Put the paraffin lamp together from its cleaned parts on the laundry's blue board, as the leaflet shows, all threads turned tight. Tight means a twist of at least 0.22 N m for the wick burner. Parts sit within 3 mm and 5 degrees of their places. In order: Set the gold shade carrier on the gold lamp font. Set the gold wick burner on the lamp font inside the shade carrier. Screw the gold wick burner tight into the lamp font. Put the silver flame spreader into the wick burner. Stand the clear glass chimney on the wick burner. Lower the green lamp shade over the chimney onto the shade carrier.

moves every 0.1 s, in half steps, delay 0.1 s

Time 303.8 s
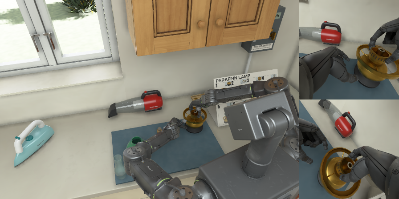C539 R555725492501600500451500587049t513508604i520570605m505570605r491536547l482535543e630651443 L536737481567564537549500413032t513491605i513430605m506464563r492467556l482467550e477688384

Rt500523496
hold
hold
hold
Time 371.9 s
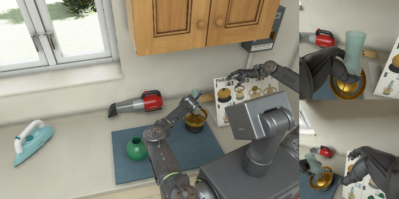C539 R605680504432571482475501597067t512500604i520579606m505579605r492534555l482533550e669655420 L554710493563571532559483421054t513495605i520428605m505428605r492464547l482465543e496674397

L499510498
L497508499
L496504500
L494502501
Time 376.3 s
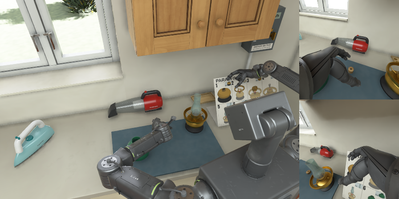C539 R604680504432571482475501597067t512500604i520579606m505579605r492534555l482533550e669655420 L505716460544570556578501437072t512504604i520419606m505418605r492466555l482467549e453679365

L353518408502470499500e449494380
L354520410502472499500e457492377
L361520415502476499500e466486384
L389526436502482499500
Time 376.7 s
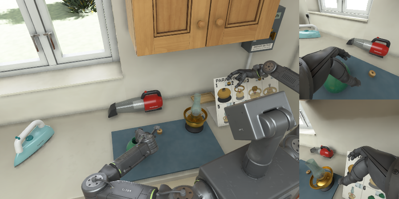C539 R604680504432571482475501597067t512500604i520579606m505579605r492534555l482533550e669655420 L482719447535569563587501451072t512504604i520419606m505418605r492466555l482467549e445678346

L422528463502488499500
L457524485
L479516496500496500500
hold
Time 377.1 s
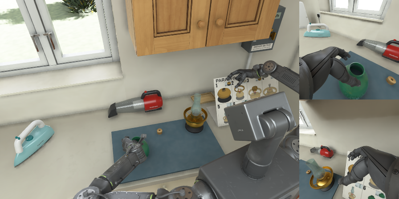C539 R604680504432571482475501597067t512500604i520579606m505579605r492534555l482533550e669655420 L467723440531568566591500458072t512504604i520419606m505418605r492466555l482467549e442677335

hold
hold
hold
L506508506t500497501m500501500
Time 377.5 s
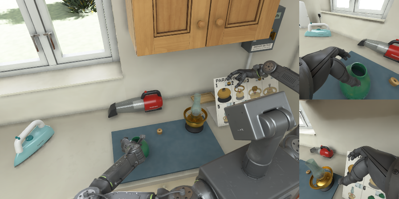C539 R604680504432571482475501597067t512500604i520579606m505579605r492534555l482533550e669655420 L466724440530569566591500458072t512504604i520419606m505418605r492466555l482467549e442678335

L509518516t500490501i499503500m500504500r500500499
L515526526t500496501i499501500m500501500r500501500
L516532530t500490501i499505501m500504500r500500499l501500499
L516530528t500504499i500499500m500499500r500500501l501500501
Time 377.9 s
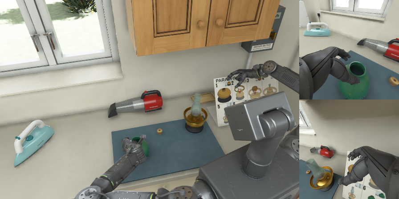C539 R604680504432571482475501597067t512500604i520579606m505579605r492534555l482533550e669655420 L467726442530569566591500458064t513497605i520421606m505421605r492466555l482467549e443679337

L514526524r500500501
L509518516
hold
hold
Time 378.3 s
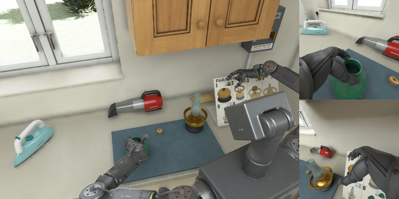C539 R604680504432571482475501597067t512500604i520579606m505579605r492534555l482533550e669655420 L470730446530569566591500458068t512500605i520420606m505420605r492466556l483467550e445683342

hold
hold
Lt500494500i500504500m500505500
hold
Li500504500
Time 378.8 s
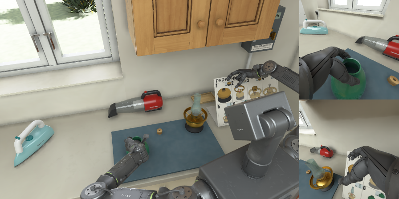C539 R604680504432571482475501597067t512500604i520579606m505579605r492534555l482533550e669655420 L470731447530569566591500458064t513499604i520422606m505422605r492466556l483467550e445683343

Lt500495500i500504500m500505500
Lt500495500i500504500m500505500
Lt500495500i500504500m500501500
Lt500499500i500504500m500499500
Li500499500m500501500
Lt501491500i500503500m500505499r500500499l500500499
Lt501482499i500507500m500509499r500500497l500500498
Lt501477497i499511499m500511498
Lm500511498l500500498
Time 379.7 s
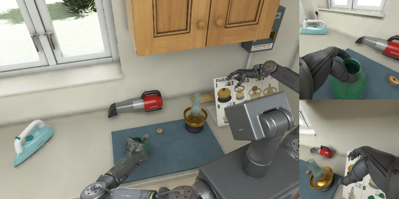C539 R604680504432571482475501597067t512500604i520579606m505579605r492534555l482533550e669655420 L470731447530569566591500458052t513492605i520427606m505427605r492466555l482467549e445683343

Li499511499m500512498r500500498l500500498
Lr500500498
L501486497r500500498l501500498
L504464500r500500498
L515430506500504500500e493466508
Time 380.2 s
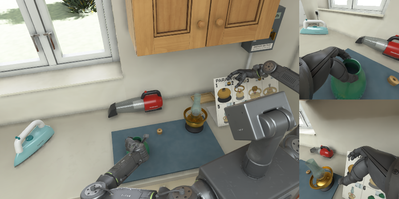C539 R604680504432571482475501597067t512500604i520579606m505579605r492534555l482533550e669655420 L470730447530569566591500458051t512491605i520428605m505427605r492466551l483467546e445683343

L528396514500506500500t502478496r500500498l500500498e492452518
L541370521500510500500e494444526
L550354525500512500500e496436534
L554348527500514500500r500499499l500499499e502436540
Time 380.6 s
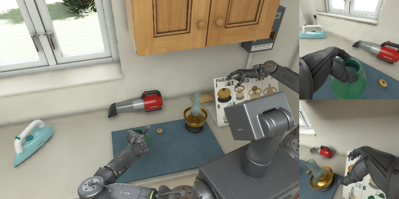C539 R604680504432571482475501597067t512500604i520579606m505579605r492534555l482533550e669655420 L474715449532569565590500456050t512491604i520428605m505427605r492466549l482467544e444677344

L558346527500514500500e505430545
Re496496505 L561346528502516499500
L568350531502518499500t503479497r499499499l500499499
L576356538502524499500
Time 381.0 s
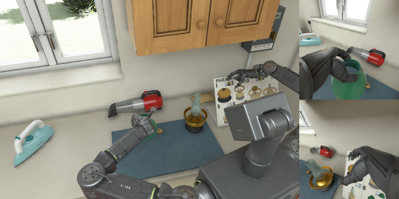C539 R604681504432571481475501597067t512500604i520579606m505579605r492534555l482533550e669656420 L483692454537569563586500449050t512491604i520428605m505427605r492466548l482466544e444667351

L589368545500528500500
L600386552500536500500
L614406561500542500500r500499499
L626432567502548499500e560466588
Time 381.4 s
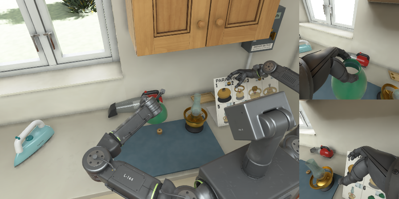C539 R604680504432571482475501597067t512500604i520579606m505579605r492534555l482533550e669655420 L497672461546569556577500437050t513491605i520428605m505428605r491465547l482465543e449657361

L636456571502552499500
L639476574502554499500
L640488575502556499500
L643496576502552499500e596506591
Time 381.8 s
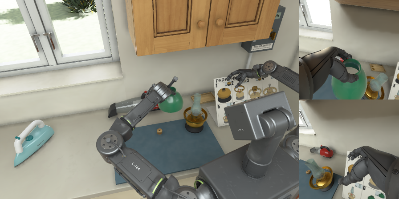C539 R604680504432571482475501597067t512500604i520579606m505579605r492534555l482533550e669655420 L518666472560569541557499418050t513491605i520428605m505428605r491464547l482465543e458653374

L644498578503548498500e613502593
L643502576503544498500t501478496
L642504575502538499500
L619516562503530501500
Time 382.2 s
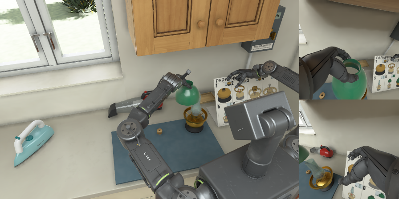C539 R604681504432571482475501597067t512500604i520579606m505579605r492534555l482533550e669655420 L541665484569569524533499406050t513491605i520428605m505428605r491464547l482465543e474653388

L582538541503518501500
L544546521502510499500
L517536506
L502518499
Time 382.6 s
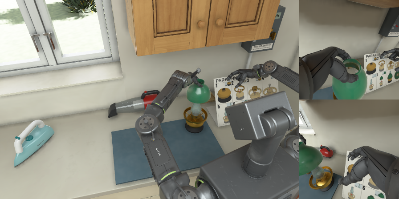C539 R605681504432571482475501597067t512500604i520579606m505579605r492534555l482533550e669655420 L555670491571569516523500403050t513491604i520428605m505428605r491464547l482465543e490656396

hold
hold
hold
hold
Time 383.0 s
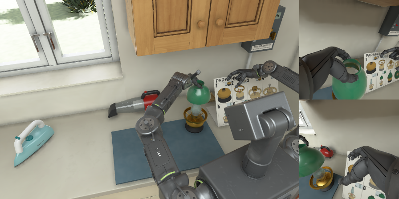C539 R604680504432571482475501597067t512500604i520579606m505579605r492534555l482533550e669655420 L555672491571568516522500403050t513491604i520428605m505428605r491464547l482465543e491658397

L498526497500500504500
L497552499499500507500
L497580499497500506500e510530506
L498594501e508538502
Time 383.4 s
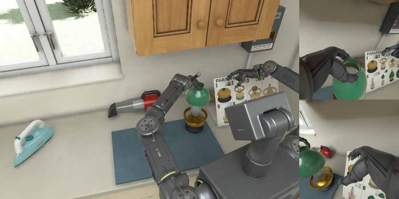C539 R604680504432571482475501597067t512500604i520579606m505579605r492534555l482533550e669655420 L555677492570570516522500403050t513491604i520428605m505428605r491464547l482465543e491659397

L497602499497500502500
L497606499496500500500t500479497i500510500
L498596497496500500500
L498584497
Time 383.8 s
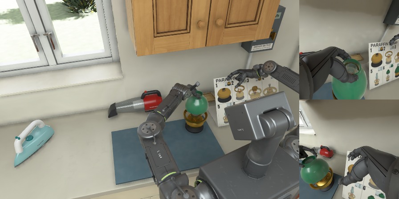C539 R604680504432571482475501597067t512500604i520579606m505579605r492534555l482533550e669655420 L555693492569571514522498403050t512491604i520428605m505428605r491464547l482465543e491665397

L499556494
L500530496
hold
Lt503478496
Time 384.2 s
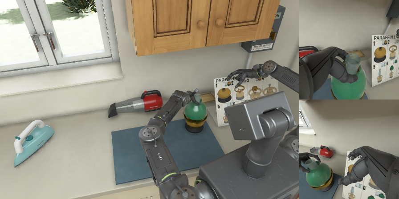C539 R604680504432571482475501597067t512500604i520579606m505579605r492534555l482533550e669655420 L555702492569571514522497403050t511491604i520428606m505428605r491464547l482465543e492671397

hold
hold
hold
hold
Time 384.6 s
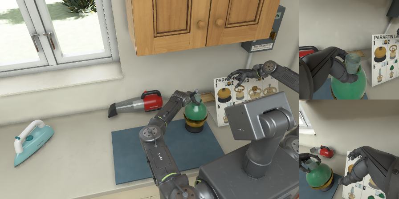C539 R604680504432571482475501597067t512500604i520579606m505579605r492534555l482533550e669655420 L555702493569571513522497403050t512491604i520428606m505428605r491464547l482465543e493672397

L496496493
hold
hold
hold
hold
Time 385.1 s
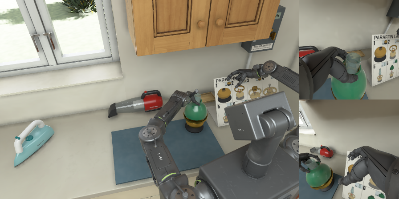C539 R604680504432571482475501597067t512500604i520579606m505579605r492534555l482533550e669655420 L554702492569571513522497403050t512491604i520428606m505428605r491464547l482465543e492671397

hold
L500500496
L502502495
L502506495
L500506496
L500508496
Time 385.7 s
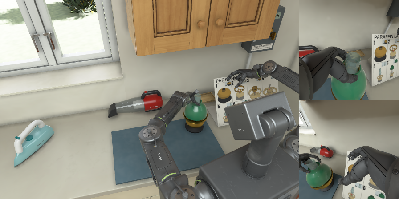C539 R604680504432571482475501597067t512500604i520579606m505579605r492534555l482533550e669655420 L555703492569571513522497403050t512491604i520428606m505428605r491464547l482465543e492672397

L499506498
L499506498t503478497m499512498
L499506498
L499506498
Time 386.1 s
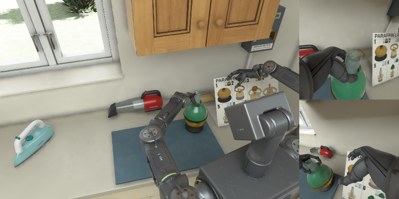C539 R604680504432571482475501597067t512500604i520579606m505579605r492534555l482533550e669655420 L555704493569571513522497403050t513491604i520428606m505428605r491464547l482465543e493673397

L499506498
L499504494
L499504489504500500500
L498504485506500499500
